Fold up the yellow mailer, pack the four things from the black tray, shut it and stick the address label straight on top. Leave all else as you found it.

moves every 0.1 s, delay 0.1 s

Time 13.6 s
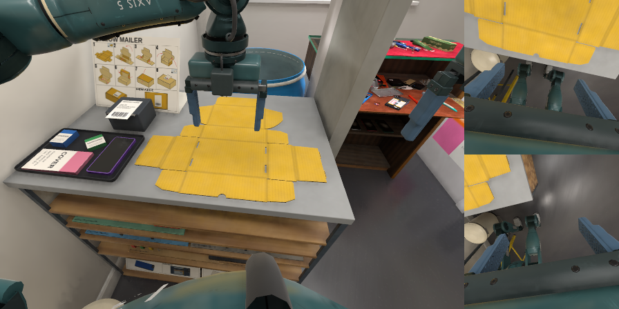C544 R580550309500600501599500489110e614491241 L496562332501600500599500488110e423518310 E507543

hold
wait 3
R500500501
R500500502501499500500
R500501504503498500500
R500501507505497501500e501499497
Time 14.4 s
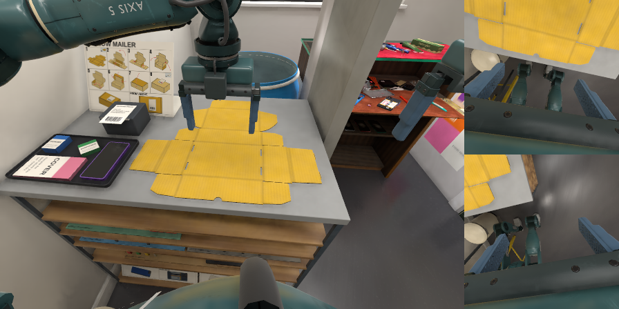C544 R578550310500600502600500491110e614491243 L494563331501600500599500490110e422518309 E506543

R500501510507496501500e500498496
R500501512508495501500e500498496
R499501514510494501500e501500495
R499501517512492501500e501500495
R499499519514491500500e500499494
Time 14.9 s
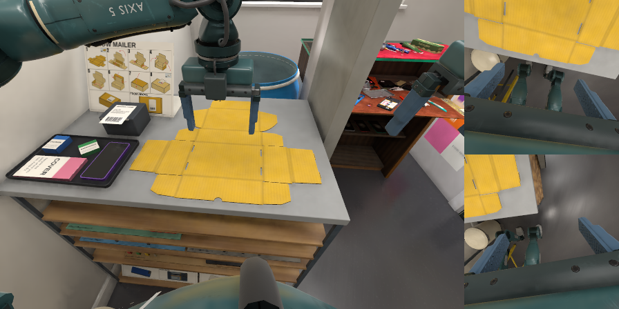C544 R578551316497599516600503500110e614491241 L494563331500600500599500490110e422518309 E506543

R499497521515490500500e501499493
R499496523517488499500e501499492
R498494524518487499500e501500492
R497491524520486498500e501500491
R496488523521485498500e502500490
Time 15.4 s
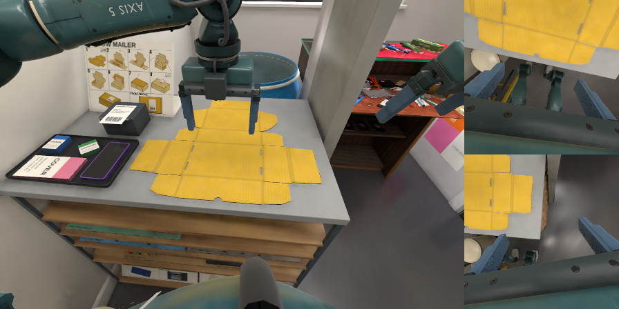C544 R577548329492588546597497524110e614490237 L494563331501600500599500490110e422518309 E506543

R496484523523484497500e502500489
R497479523526483494500e503502486
R502471522529482491500e505505483
R507462519533480488500e508508478
R509454514537480485500e510512475
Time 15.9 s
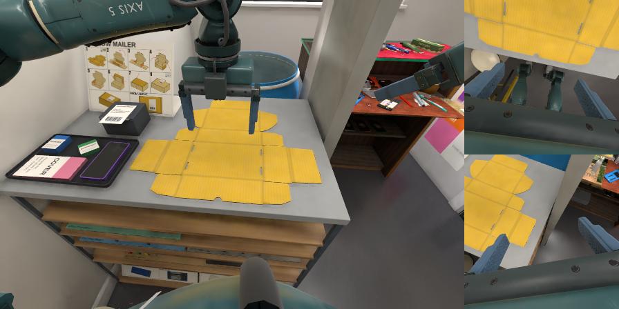C544 R577537340483564575586472544110e616491231 L494563331501600500599499490110e422518309 E506543

R506451506538480482500e511515474
R502449498540479479500e512519474
R501448490542479477500e514524474
R504453483542482475500e516531475
R505460478540486474500e516537480
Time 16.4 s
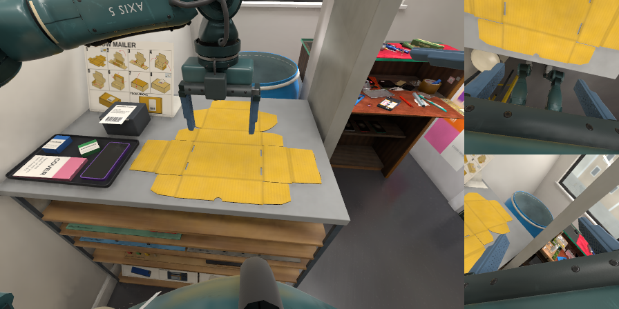C544 R579512339464511593550418529110e622500218 L494563331501600500599499490110e422518309 E506543

R499468474539487472500e517542485
R491475472539488472500e517544492
R482484470539487472500e515544500
R473493468539486472500e513543506
R466501467539486472500e510538512
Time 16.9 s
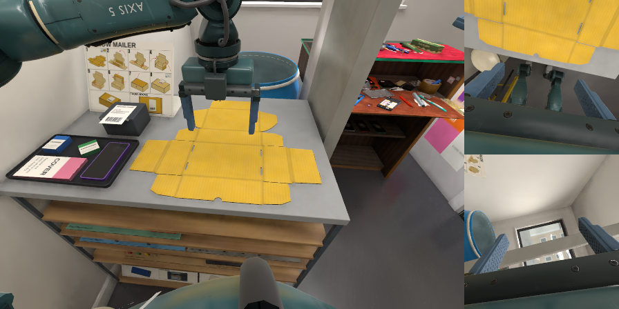C544 R574499323436472572498407463110e631525213 L494563331501600500599499490110e422518309 E506543

R460508466539485471500e509536517
R456515465539483470500e508533523
R455522466539482470500e505528528
R455530467539482471500e503524531
R457537467539481471500e501518533 Le501499500
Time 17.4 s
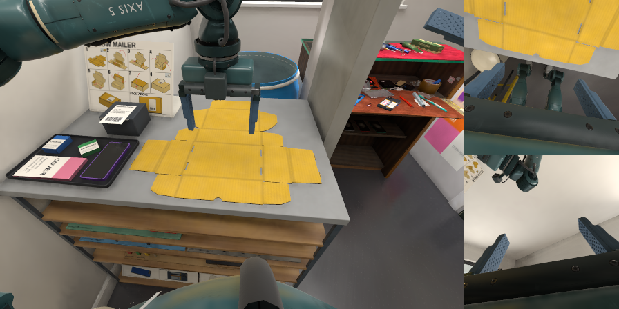C544 R551508306407478529481462409110e634540225 L494563331501600500599500490110e422518309 E506543

R460542469538479470500e500512535
R465546472537478469500e498506538
R472550478536478470500e496501537
R479551483535478471500e495497535
R486550488533478471500e493491534
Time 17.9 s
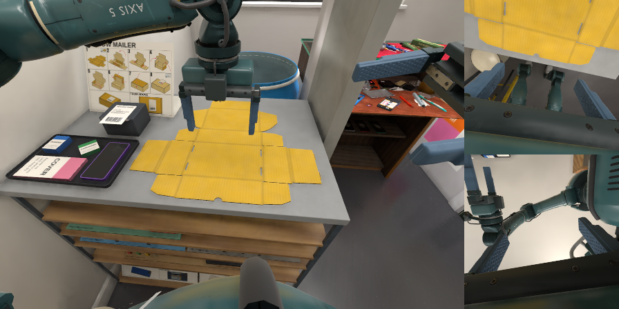C544 R535530293402520493512524404110e633544239 L494563331500600500599500490110e422518309 E506543

R494548494531479471500e492488531 Le500499499
R501544500529479471500e491485529
R507539505527480471500e489483528
R512534509525481472500e489481524
R516529512523482473500e490480519
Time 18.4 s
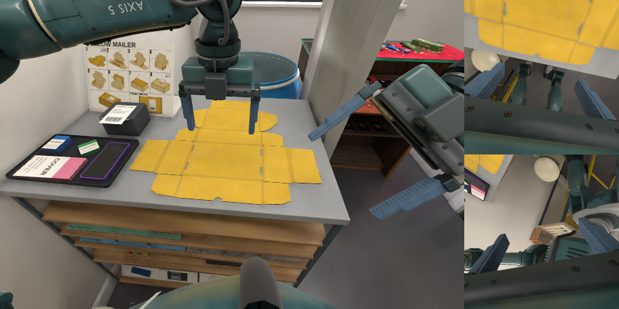C544 R534553292432571485564548440110e629537255 L494563331500600500599500490110e422517308 E506543

R518522515520484474500e489479518
R519516517518486475500e489480516
R519511518516487477500e490481513
R519506517515489478500e490482511
R518502516513491481500e490482508
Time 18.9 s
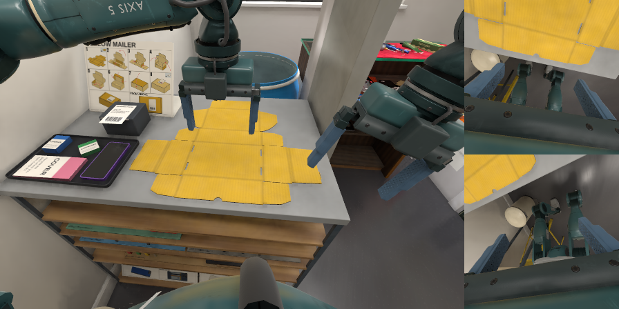C544 R543562301472596500593527475110e623527264 L494563331500600500599500490110e422517308 E506543

R516501514510492483500e492484506
R514499512508494486500e492486505
R511498510507495488500e494489504
R509497508505496491500e495492503
R506498505503498494500
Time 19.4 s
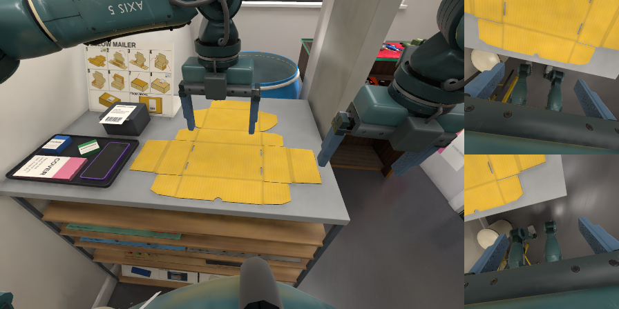C544 R551562307499599515599503490110e619519267 L494563331500600500599500490110e422517308 E506543

R503498503502499497500
hold
R500500500
hold
hold
R489508517500500500490 L488511514502500500490
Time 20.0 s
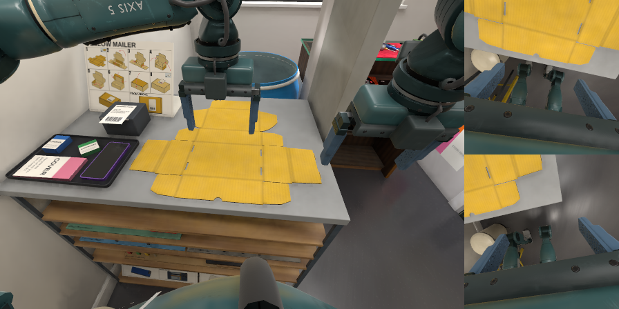C544 R552561308501599517600500491110e619518267 L494563331500600500599500490110e422517308 E506543

R478517535 L476523528504500500500
R471522545 L468530536504500499500
R472522544e469503534 L469529535504500499500
R473521542e469504531 L470528534505500500500
R473522543e465506531 L469528534505499500500
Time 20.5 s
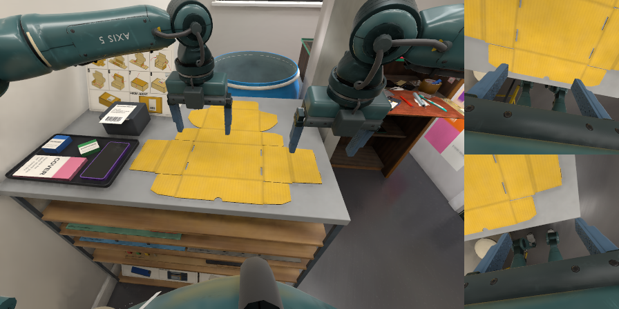C544 R539571328502599517600500491100e605520284 L480576348501600507599500490100e413525308 E506543

R472522544 L469528535505499500500
R472522544 L470529535505500500500
R472522544 L470528535506500500500
R473522544 L472526532505500500500
R472522544 L481517521
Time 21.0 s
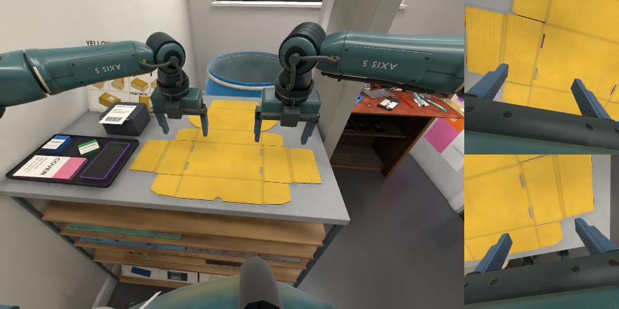C544 R526581348502599517600500491100e589524295 L466589364501599515600500491100e408532306 E506543

R472521544
R472521544 L500499501501500500500
R475520541 L501499499
R483513527
R494505511
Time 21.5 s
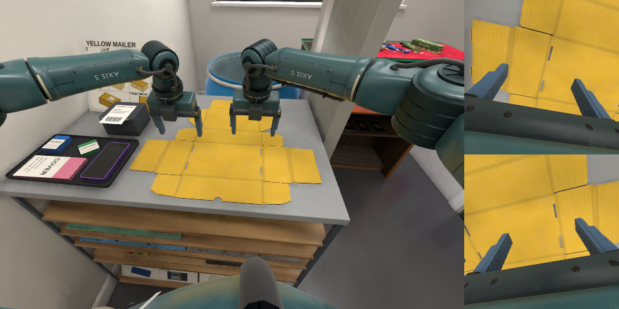C544 R513592369502599516600500491100e564534303 L463592367501599517600500491100e407534306 E506543

R500500502
hold
R500503501 L500504501
R501522504500501500500 L502522503
R502541507 L505541505
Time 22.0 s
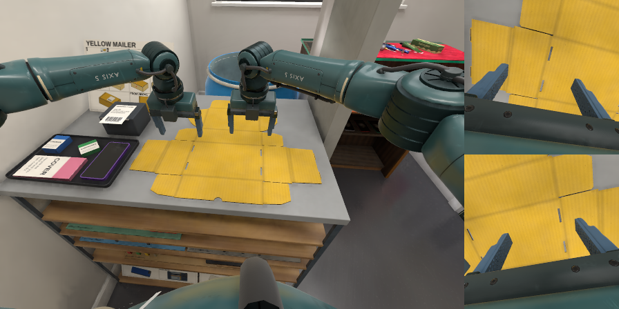C544 R512593371502598517600500491100e560535304 L463593368502599517600500491100e407534306 E506543

R501547506500501500500 L504546505500499500500
R500538504 L502538503
R500523501 L501524501
R500513500 L500514500
R501509501 L499508500
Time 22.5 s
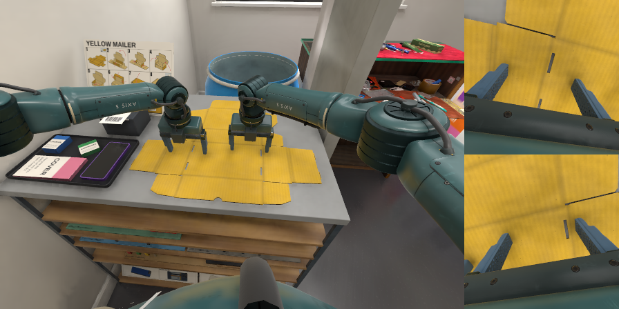C544 R513612373502598517599500490100e556546304 L465612369502599517600500491100e410544308 E506543

R500508500 L499508500
R501509500
hold
hold
R506508495 L505506494
R512506488 L510506488
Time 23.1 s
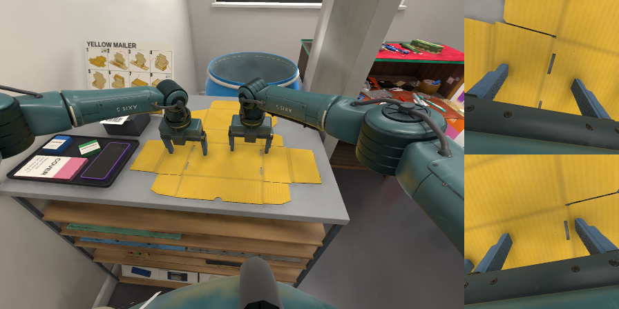C543 R513612374502598518599500490100e557546305 L465613370502598518600499492100e410544309 E506543

R518506482 L517506481
R521506478 L521506477
R523506476 L523506475
R525506475 L524506474499500501500
R525506474 L524506473
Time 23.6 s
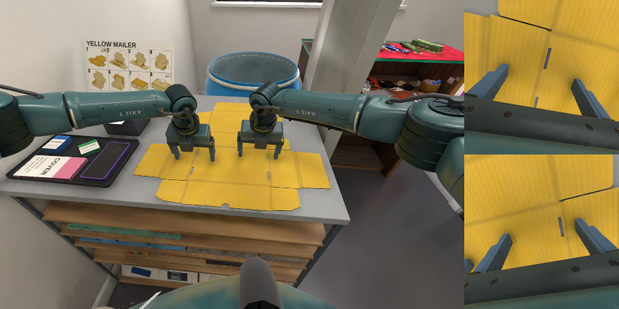C544 R520612366502598519599500490099e571543303 L472612362502598519600499492100e411544308 E506543

R525506475498499500500 L524506473
R524506475 L523506474499500501500
R522506476 L522506475
R519506479 L519506478
R516506483e518496491 L515506482e511500504
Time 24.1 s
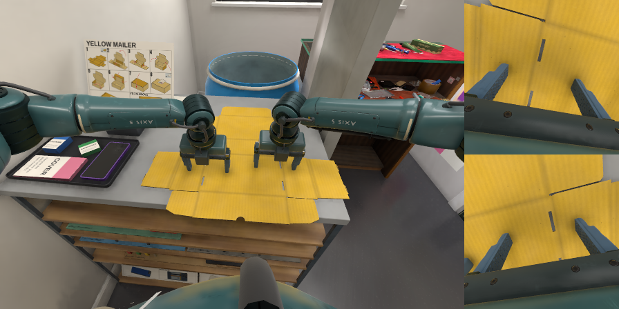C544 R531612354502598519600500491100e588541298 L483612350502598519600499494099e414543310 E506543

R511506489 L509506488498500501500e508497503
Le506501502
L502506497
hold
L502503497499501501460
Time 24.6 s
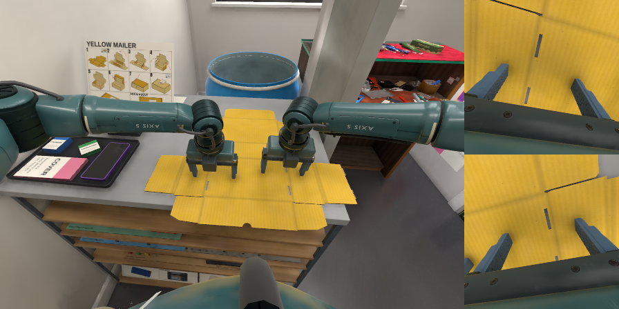C544 R535613350501598518600500491100e592540296 L487613345502598518600499494100e417543311 E506543

R502508498 L503488491499501501460
R502510498 L504472482500501501460
L505472470503500500460
L507487458504500500460
L507497451504500500460
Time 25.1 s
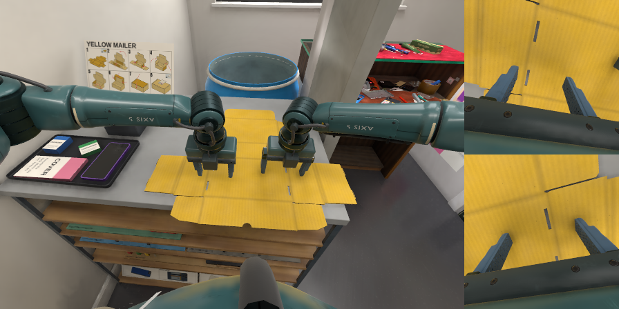C543 R535613350501598518600500491100e592540296 L489604336502598520600500493062e415539310 E506543

L508499449504500500460
L508500448505500500460e510494504
L508501449505500500461
L507507454506500500500
L504517462506500500500
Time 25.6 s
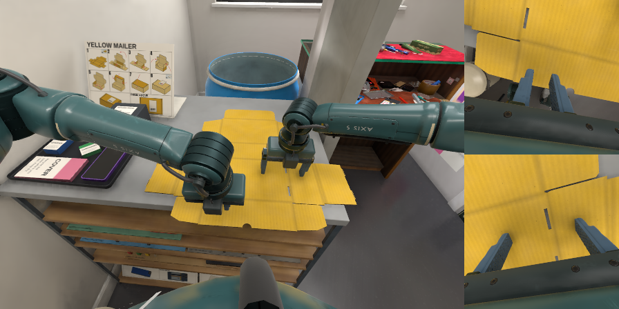C544 R535613350501598518600500491100e592540296 L493604312502596529600500493021e419537312 E506543

L502528477507500500500
L501536491508500500500
L501537502507500500500
L501531509506500499500
L501518516
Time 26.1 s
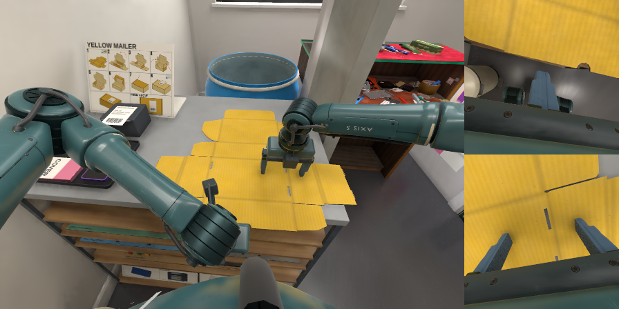C544 R535613350501598518600500491100e592540296 L494618301502591541600500493000e429547314 E506543

L501506519
L501493515
L501484507
L501478504498500500500
L501476506496500501500
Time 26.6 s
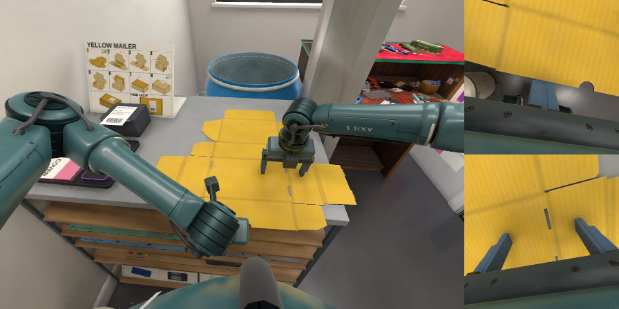C544 R535613350501598518600500491100e592540296 L494620307503590543600500493000e427547314 E506543

L501474509494500501500
L502474512492500500500
R502511498 L502474517
L502475521
L502478524500500500500
